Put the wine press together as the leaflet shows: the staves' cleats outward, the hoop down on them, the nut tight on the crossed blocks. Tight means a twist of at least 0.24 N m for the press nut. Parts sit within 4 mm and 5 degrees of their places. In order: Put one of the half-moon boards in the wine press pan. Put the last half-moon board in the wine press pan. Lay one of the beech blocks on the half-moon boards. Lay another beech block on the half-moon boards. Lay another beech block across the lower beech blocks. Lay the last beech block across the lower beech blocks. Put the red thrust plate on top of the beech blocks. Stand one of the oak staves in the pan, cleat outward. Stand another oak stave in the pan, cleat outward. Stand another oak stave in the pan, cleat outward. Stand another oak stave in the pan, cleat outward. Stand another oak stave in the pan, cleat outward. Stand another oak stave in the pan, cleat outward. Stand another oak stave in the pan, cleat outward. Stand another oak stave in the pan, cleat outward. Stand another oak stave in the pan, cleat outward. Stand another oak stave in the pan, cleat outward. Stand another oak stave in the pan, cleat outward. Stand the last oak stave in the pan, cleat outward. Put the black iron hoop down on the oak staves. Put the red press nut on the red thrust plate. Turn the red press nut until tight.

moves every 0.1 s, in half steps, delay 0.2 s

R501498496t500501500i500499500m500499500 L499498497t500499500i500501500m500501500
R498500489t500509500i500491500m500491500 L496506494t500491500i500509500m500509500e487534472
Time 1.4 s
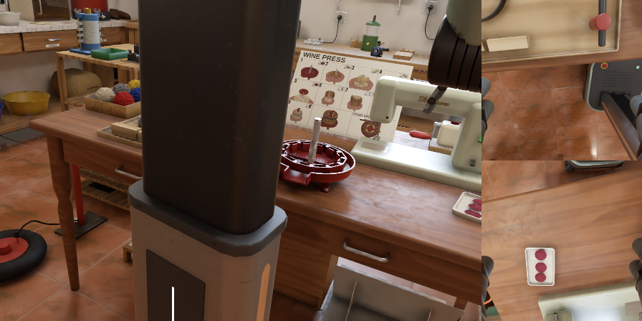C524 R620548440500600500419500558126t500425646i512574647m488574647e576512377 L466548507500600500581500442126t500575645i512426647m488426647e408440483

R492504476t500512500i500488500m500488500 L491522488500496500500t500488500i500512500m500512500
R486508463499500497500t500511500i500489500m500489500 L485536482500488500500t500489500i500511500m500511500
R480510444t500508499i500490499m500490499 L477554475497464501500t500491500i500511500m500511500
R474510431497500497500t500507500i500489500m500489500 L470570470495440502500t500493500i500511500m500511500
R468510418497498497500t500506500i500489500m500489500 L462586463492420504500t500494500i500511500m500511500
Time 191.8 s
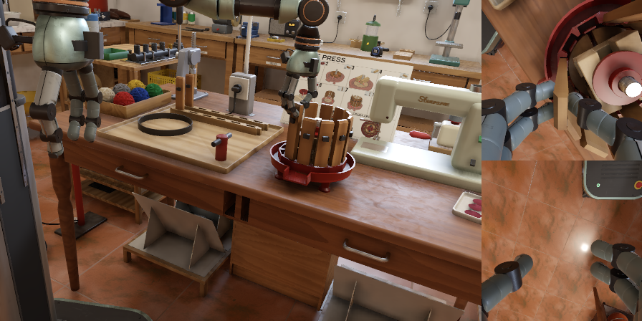C524 R448547368499600491506509599054t500464645i512535646m488535646e371505376 L541566486498600499586502551007t500512645i512487646m488488647e463499496

L498524499
L498524499
L498518499
L497508501
hold
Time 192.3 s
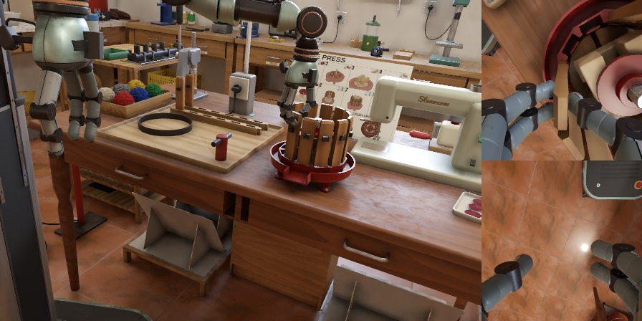C524 R448547368499600491506509599054t500464645i512535646m488535646e371505376 L541573486498600499586502551007t500512645i512487646m488488647e465498495

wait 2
L497500501t500493498i500506498m500506498
L497496501t500501500i500501500m500501500
L497480501t500501500i500498500m500499500
L497462501t500502500i500497500m500497500
L494452504t500503499i500496499m500496499
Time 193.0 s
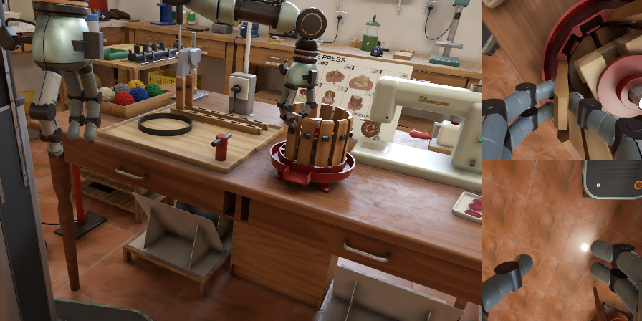C524 R448547368499600491506509599054t500464645i512535646m488535646e371505376 L541572486498600499586502551009t500513646i512487647m488488647e464499495

L488454515t500508500i500492500m500492500
L475468540500496500500t500511500i500491500m500490500
L459486566500486500500t500509500
L447498589500462500500
L442502602500438500500
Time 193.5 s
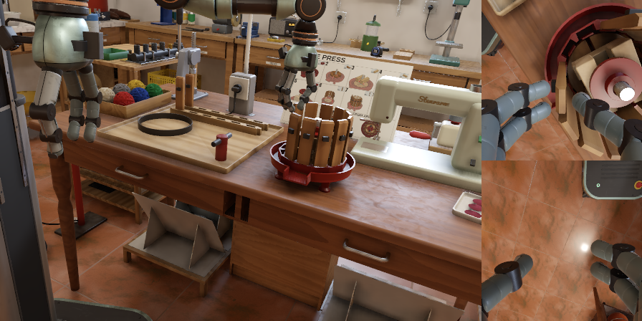C524 R448547368499600491506509599054t500464645i512535646m488535646e371505376 L538562492499600499584502554027t500522646i512478646m488479647e458503502

L441506604500418500500
L442506602499404502500
L445506599499400502500
L446506596500402500500
L444506597502400501500
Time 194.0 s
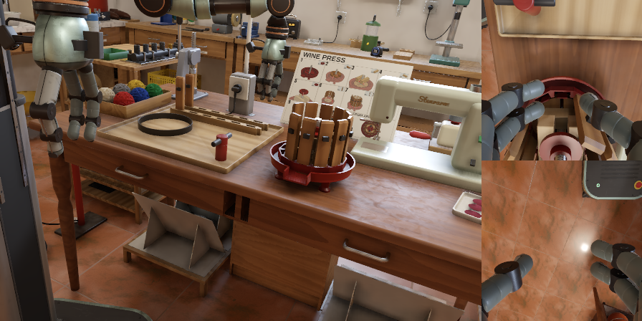C524 R448546369499600491506509599054t500464645i512535646m488535646e371505376 L523564519500600498531502595033t500526646i512476646m488476647e443505526

L443504599502398501500
L443504599500400500500
L441504598500398500500
L442504596500400500500
L439504597500398500500
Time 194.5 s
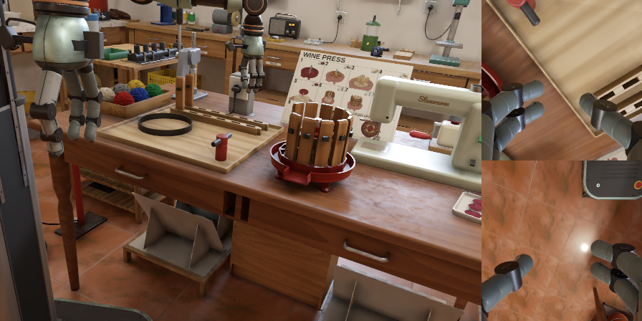C524 R448546369499600491506509599054t500464645i512535646m488535646e371505376 L509566546500600499443501582033t500526646i512476646m488476647e429494550

L439504593499400502500
L438502595499398502500
L436502594500398500500
L433502591502398501500
L433502586500402500500
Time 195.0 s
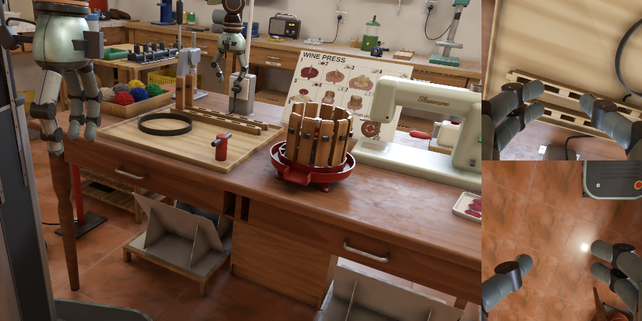C524 R448546369499600491506509599054t500464645i512535646m488535646e371505376 L493567572500600499400500502033t500526646i512476646m488476647e420475568

L431500586500402500500
L423500589499406502500
L416502587499416502500
L411502576500442500500
L411502564500470500500
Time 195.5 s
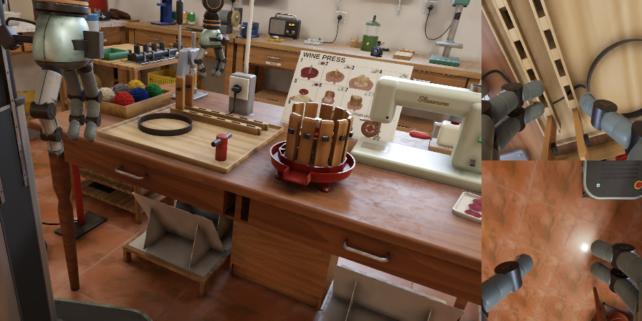C524 R448546369499600491506509599054t500464645i512535646m488535646e371505376 L475568597500600499436499423033t500526646i512476646m488476647e418457576

L417504542500488500500
L427508520
L449510499
L473508486
L490504488
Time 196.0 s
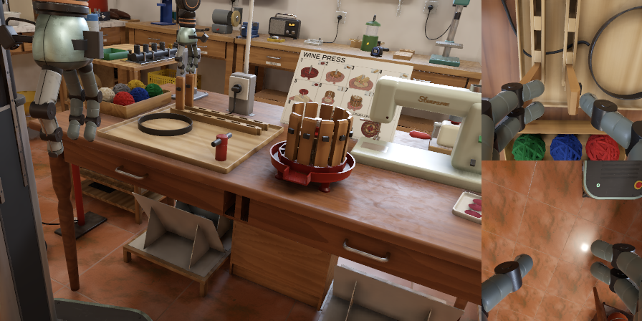C524 R448546369499600491506509599054t500464645i512535646m488535646e371505376 L454571610500600499454499411033t500526646i512476646m488476647e417448578

L496500494
hold
hold
hold
hold
L499496496
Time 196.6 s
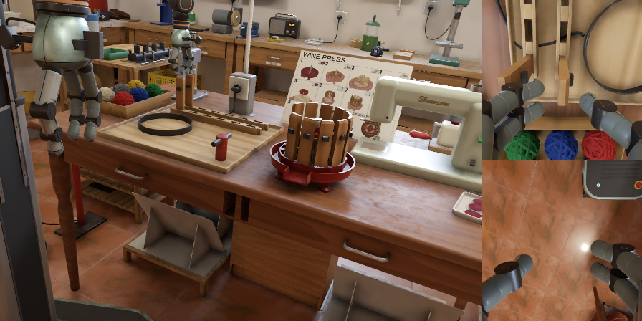C524 R448546369499600491506509599054t500464645i512535646m488535646e371505376 L451572608500600499454499411033t500526646i512476646m488476647e416448579

hold
L499498496
hold
hold
hold
L498504499t500495500i500505500m500505500
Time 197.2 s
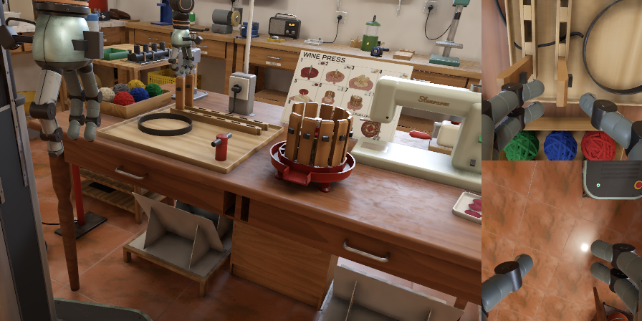C524 R448546369499600491506509599054t500464645i512535646m488535646e371505376 L452572608500600499454499411033t500526646i512476646m488476647e417448579

L499514497502498501500
L499520497t500495500m500505500
L499522497t500495500i500505500m500506500
L498522499t500495500i500505500m500505500
L499522497t500495500m500505500
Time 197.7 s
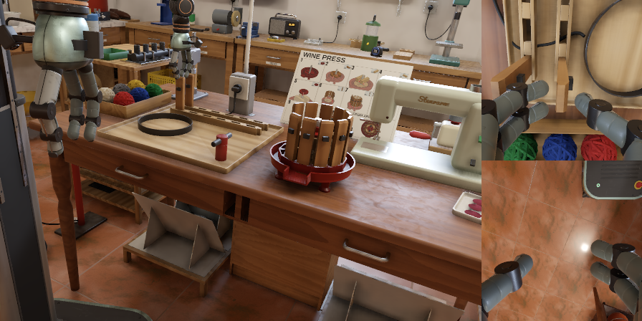C524 R448546369499600491506509599054t500464645i512535646m488535646e371505376 L451576608500600500455499411022t500520646i512481646m488481647e412456576

L499516497t500495500i500505500m500506500
L499512497t500495500i500505500m500506500
L501506498t500495500i500505500
L499504497t500499500i500501500m500502500
Lt500491496i500505498m500507497
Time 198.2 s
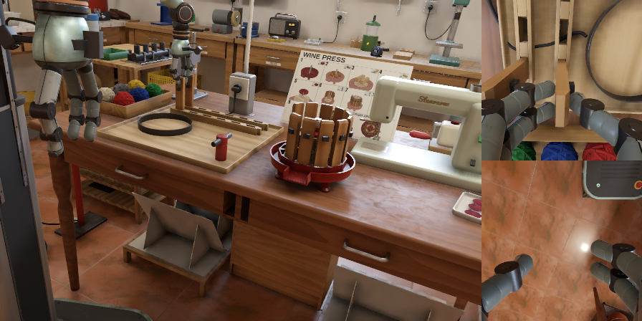C524 R448546369499600491506509599054t500464645i512535646m488535646e371505376 L451580607500600500455499411009t500514646i512487647m488488647e409464573

L498496499t500485492i500511495m500512494
L500478500t500484492m500513494
L501458498i500512495m500513494
L503450497t500483492i500513495m500514494
L511456493m500515494
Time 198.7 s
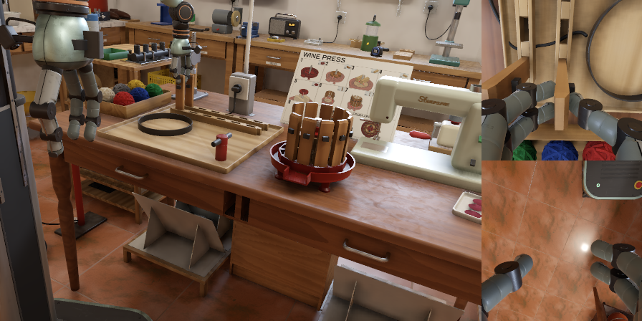C524 R448546369499600491506509599054t500464645i512535646m488535646e371505376 L451577608500600500454500411007t500512645i512488646m488489647e411457576

L537468486500500500500t500482492
L563482472500502500500
L582488449502510501500
L590490428502520501500t500484492
L593488412503530499500
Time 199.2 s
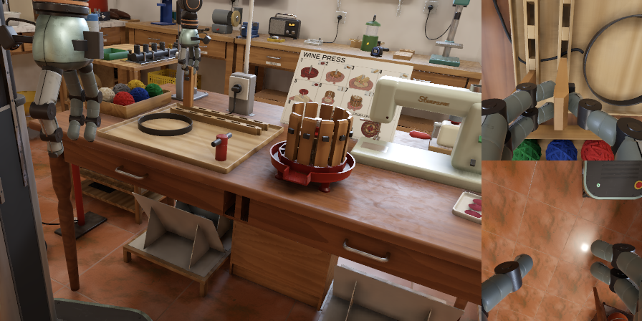C524 R448546369499600491506509599054t500464645i512535646m488535646e371505376 L463570602499600500452500412006t500512645i512488646m488489647e418450578

L583486405504534499500t500485493i500512495m500514494
L577484398504536501500
L573484397504536501500
L571484392503536499500
L567484390503534499500t500486493m500513494
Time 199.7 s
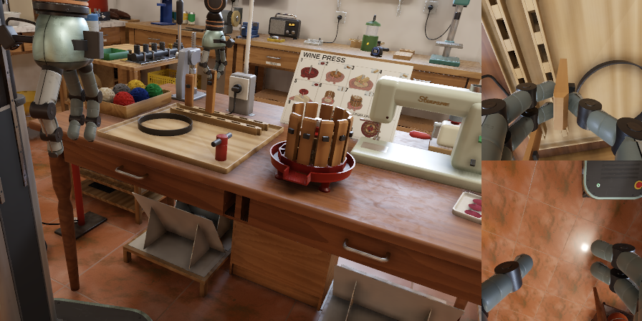C524 R448546369499600491506509599054t500464645i512535646m488535646e371505376 L486567576499600503427502431006t500512645i512488646m488489647e417469571

L567484386502536501500
L564484387502536501500
L561486388500536500500
L560486386498536499500
L560486386498536499500
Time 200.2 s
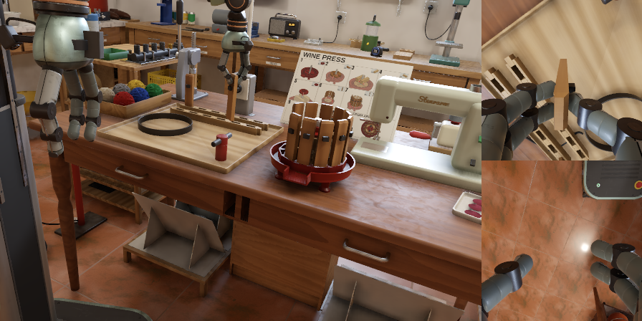C524 R448546369499600491506509599054t500464645i512535646m488535646e371505376 L504563546501600505409503459006t500512645i512488646m488489647e425494551

L560486388498536499500t500484493i500513495m500514494
L560488388498534499500
L561490390498530499500
L564494393498522499500
L563498402499514497500
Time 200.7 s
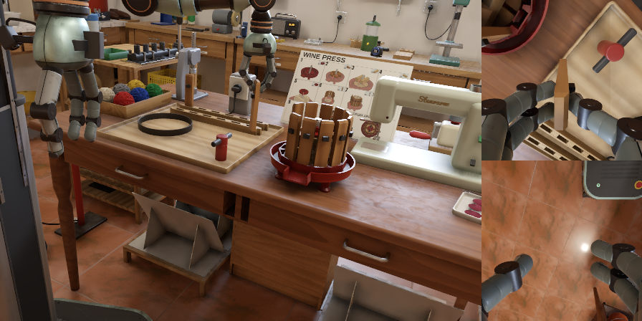C524 R448546368499600491506509599054t500464645i512535646m488535646e371505376 L520560516502600502401502489006t500512645i512488646m488489647e440507521

L557502418
L547506440
L536510466t500485493i500512495m500513494
L523512485
L510506495498502499500
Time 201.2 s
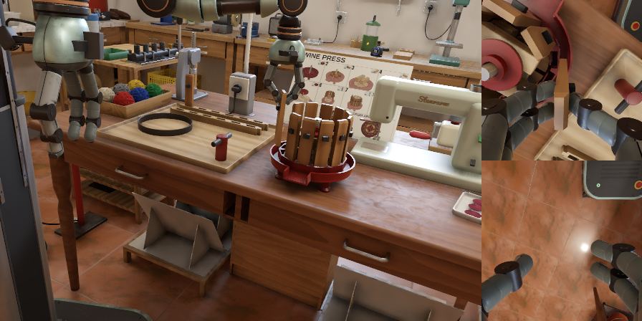C524 R448547368499600491506509599054t500464645i512535646m488535646e371505376 L535562496503600502400503496006t500512645i512488646m488489647e454505502

L500500500
hold
hold
hold
hold
